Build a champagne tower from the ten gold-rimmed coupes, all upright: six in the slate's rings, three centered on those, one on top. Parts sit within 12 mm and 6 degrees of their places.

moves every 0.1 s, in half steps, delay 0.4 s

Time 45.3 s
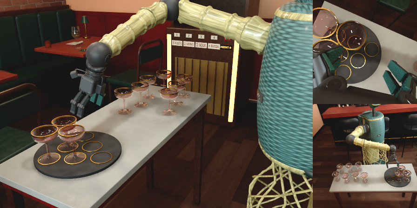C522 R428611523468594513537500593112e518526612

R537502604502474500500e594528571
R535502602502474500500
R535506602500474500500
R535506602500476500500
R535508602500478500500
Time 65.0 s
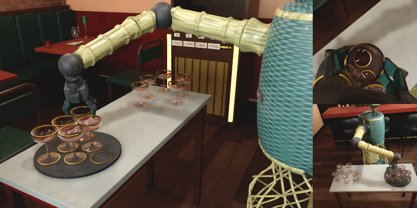C522 R418622533499595533600500505089e502534594

hold
hold
hold
hold
hold
R500486500
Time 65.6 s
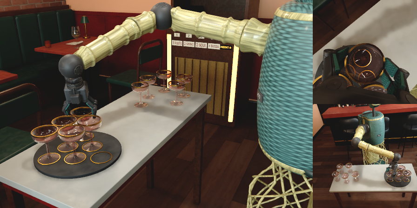C522 R417622532499595533600500505102e502534593

R500474500
R502464502
R506462508
R515466523
R526474541e530494543
R539482562500498500500
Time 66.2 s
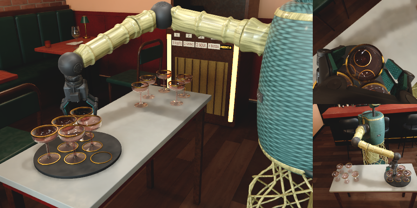C522 R417619533499595532600500505102e503532594

R550488578500496500510
R554490585500492500500
R556494587500486500500
R556498587502484498500
R556498587502482498500
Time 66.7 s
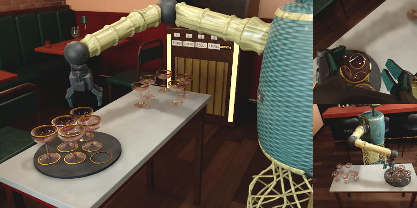C522 R426611546498595532600500507103e513529607

R554500585502482500500e584510572
R556500585500482500500e588518570
R556500587500482498500e591516565
R554502587502482498500e591518559
R554504585502482500500
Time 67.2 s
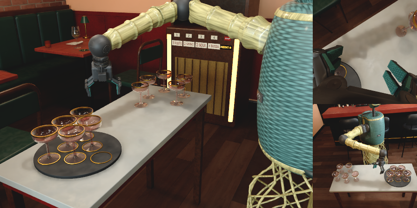C522 R440610568493594532598500521112e534529628

R554504585502482500500
R556506587502484500500
R556508585500484500500
R556512585500488500500
R552514583502492500500
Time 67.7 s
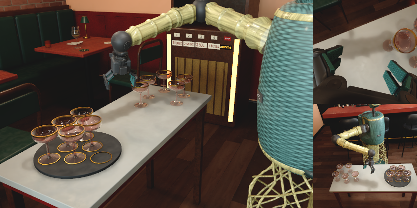C522 R456611594487594531592500539112e560534644

R546518570
R537522554
R524522535
R511518517
R504510506
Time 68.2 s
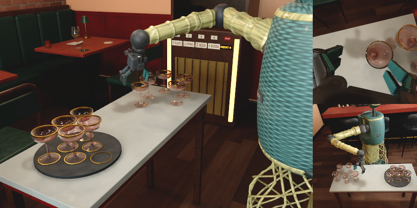C522 R471615617483594530587500549112e586543654

hold
hold
hold
hold
hold
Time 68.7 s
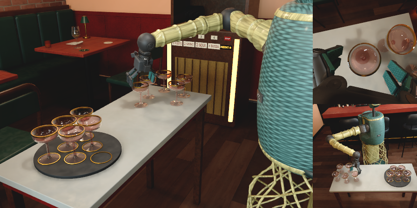C522 R474619622483594530588500548112e591546655

R498500498
R498500496
hold
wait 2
R500500500
R498506500
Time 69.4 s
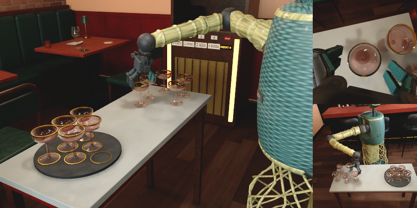C522 R474619622484594530588500548112e591546655

R498510500
R498510500500498500495
R500508502
R500508502500500500500
R498508500500500500492
R498510500500500500500
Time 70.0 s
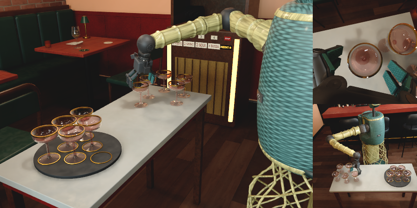C522 R473622622483594530587500549107e590546655

R498510500
R498508502
R500506500
hold
hold
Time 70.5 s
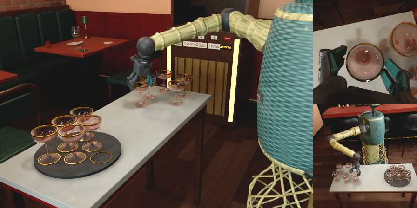C522 R473624623484594530587500549099e590546655

R500500500500500500487
hold
hold
R500498498
hold
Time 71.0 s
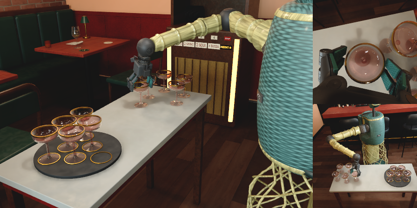C522 R473625623483594530587500549096e590546655

R500498498500500500494
hold
hold
R500488498
R500476496
R499470484
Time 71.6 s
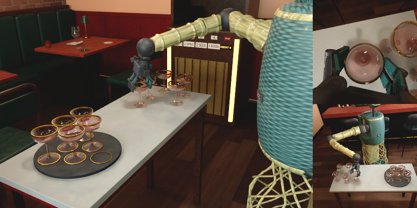C522 R473625623483594529587500549089e590546655

R496470468
R493474442
R490476418e451484488
R487480403500496500500
R487484397500492500500
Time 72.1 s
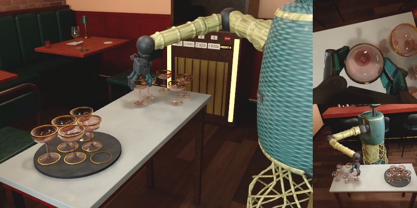C522 R472620620483594529587500549089e589545654

R487486395500488500500
R487488393500484500500
R487490393500482500500
R487490395498480500500e434480471
R487490395498480500500e432482467
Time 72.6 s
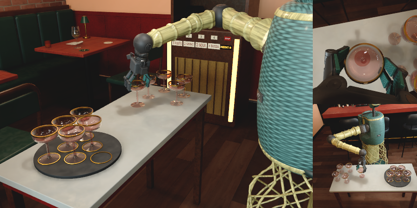C522 R470616597482594529585500552089e573539650

R487490395500480500500e428482464
R487492393500480500500
R487494393498480500500
R487494395498480500500
R485492395500478500500
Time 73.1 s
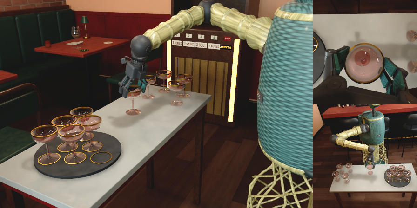C522 R466613569477594526575500566089e554532641

R485494393500478500500e427484444
R483496393500480500500e427490440
R481496395498484500500e429490436
R481498395498486500500e430490431
R479500395500488500500e430492425
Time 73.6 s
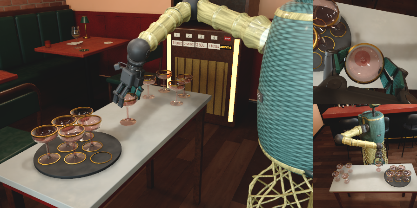C522 R462612539473594521561499580089e533527626

R475502399500492500500
R471504405
R470508415
R468512432
R467514448
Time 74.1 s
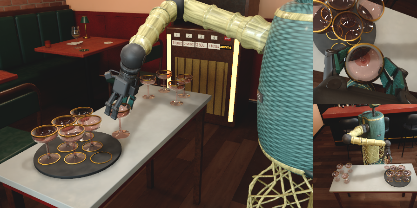C522 R457612511471594517549499587089e513524606

R466516466
R467520480e481520477
R474518493
R480512503
R490506505
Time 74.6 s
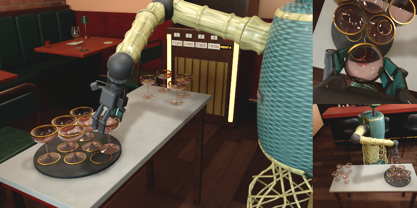C522 R448615491471594517549499587089e502525589

hold
hold
R500498500
hold
hold
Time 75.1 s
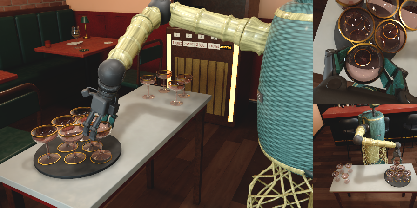C522 R442619490471594517549500587089e500528588

hold
R502498502
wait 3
R500500498
R498504500
R498508500
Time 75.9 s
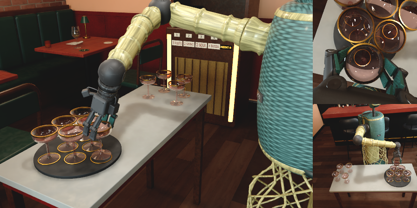C522 R442619491471594517549500587089e500528588

R498510500
R498508500
R500508500
R500508500
R500506500
hold
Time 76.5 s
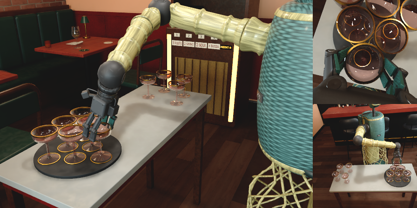C522 R442621491471594517549500587089e500529588

hold
R500500500500500500513
hold
hold
R500500498
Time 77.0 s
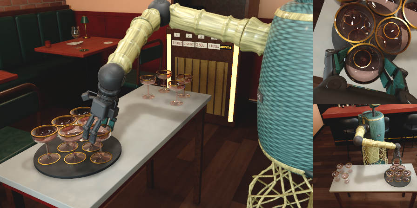C522 R442622491471594517549500587089e500530588

hold
hold
R500498500
R500486500
R502472500
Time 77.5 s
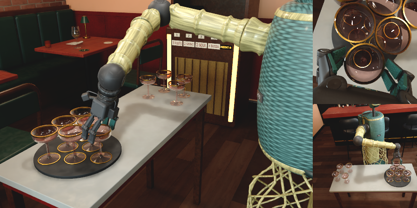C522 R442622491471594517549500587102e500530588

R504460504
R509456512
R518464531
R531474553e537490554
R544486574500502500500e550498574
R552494587500504500507e560500583
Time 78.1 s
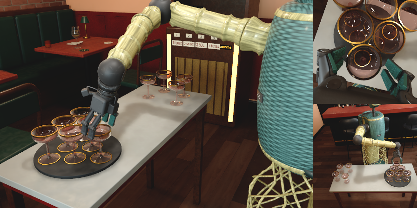C522 R442616492470594517549500587102e502525590

R557498595500508500500e568502587
R557502595500510498510e570504581
R557504595502514498500e572508578
R557506597502518500500
R557506597502522500500
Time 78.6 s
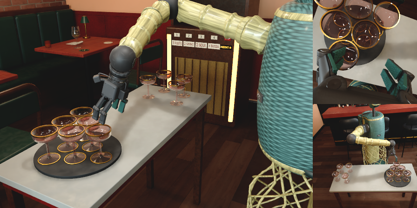C522 R453611510470594517550501586105e516524610

R557504595500522498500
R557504595500522498500
R557506597502522498500e589526562
R557506597502524498500e593532559
R557506595502524500500
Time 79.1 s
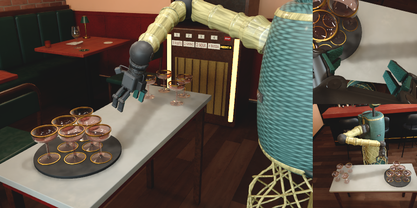C522 R470612539474594521565501576112e538527630

R557504597502522500500
R557504595502522500500
R557506597502522498500
R557506597500522498500
R557504597500524500500
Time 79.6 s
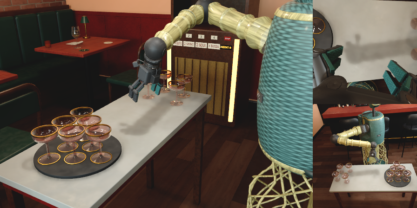C522 R484614563478594526578501563112e565535647

R557504597502522500500
R557504595502518498500
R557506595502516498500
R557506597502514500500
R557508597502510500500
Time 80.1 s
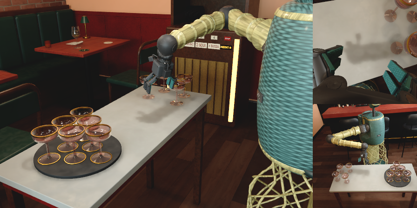C522 R499615589484594529589501545112e598548656

R553508589e605552487
R546510580
R533512556
R520510533
R507506514
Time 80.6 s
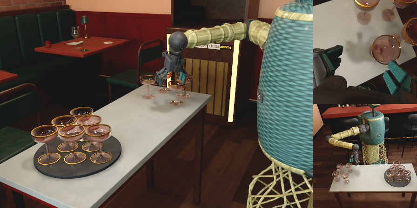C522 R515617615488594531594501535112e630565655

R500502504
hold
hold
hold
R500504500
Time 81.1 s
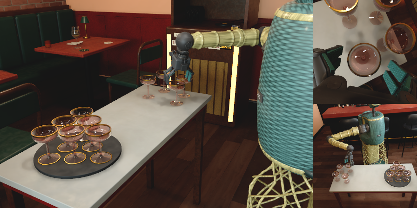C522 R521619626488594531594500535112e640569653

R498508500
R498510500500502500495
R498510500
R500510500
R500510500500498500492
R500510502
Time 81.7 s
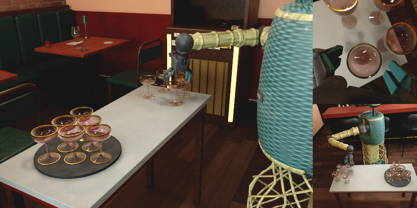C522 R521621627488594532594500534110e639569653

R500510502
R500508500
R500506498
hold
hold
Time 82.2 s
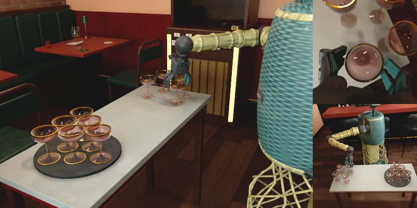C522 R521624627488594532594500534099e639569653

R500498500500500500487
hold
hold
hold
hold
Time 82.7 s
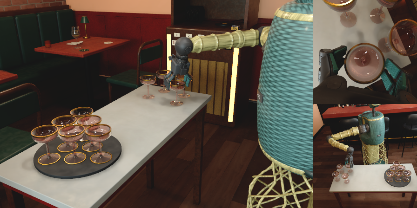C522 R521625627488594532594500534099e639569653

R500500498502500500495
hold
hold
R500488500
R498476498
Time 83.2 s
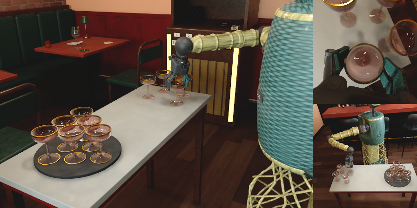C522 R521625627488594532594500534089e639569653

R489468485
R476462469
R458460452
R441460435
R432462425500494500500
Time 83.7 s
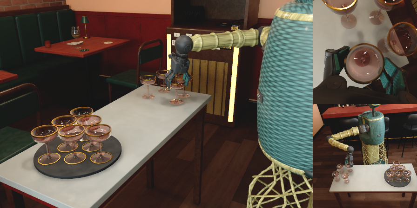C522 R520621626488594532594500534089e638568653

R430464421498488500500
R430466419498480500500
R430468419500474500500
R430470421500470500500
R432470423498466502500
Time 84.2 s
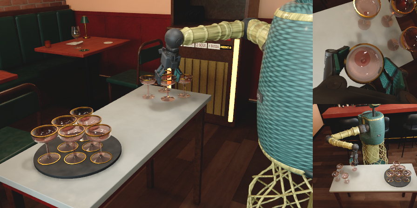C522 R504611609487594532592500538089e612555657

R434470425498462502500
R434472425500462502500
R434474425500462500500
R434474425498462500500e425468474
R434474425498462502500
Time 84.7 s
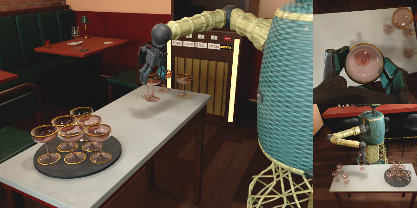C522 R486603588479594526577500563089e587540653

R434476427498464502500
R434474427500464502500
R434472425500462502500
R434474425500462500500
R434474427500462500500e436482463
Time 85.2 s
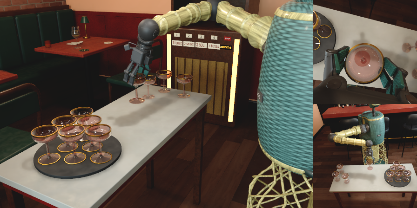C522 R468597568471594517551500586089e565530646

R434474427498462502500
R434476425498462502500
R432474423500464502500
R430476421500468502500
R428478420500472502500
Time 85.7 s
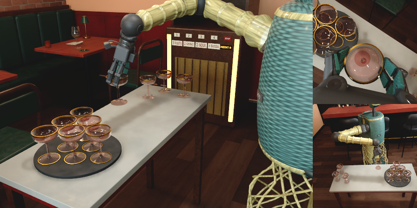C522 R450590548467594506518500598089e546523635

R428478420498476502500
R428480420498484500500e431494433
R428484422500492500500e430498429
R428490422500496502500
R430492423
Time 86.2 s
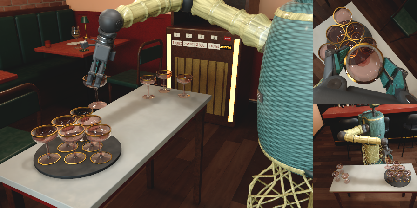C522 R431584526467594497490500599089e528517619

R441498435
R451506446
R460516460
R468522470
R479524481
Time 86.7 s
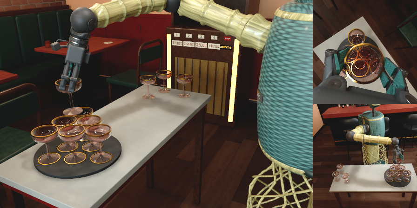C522 R411583503467594495486500599089e510516598

R490522491
R498512498
hold
hold
hold
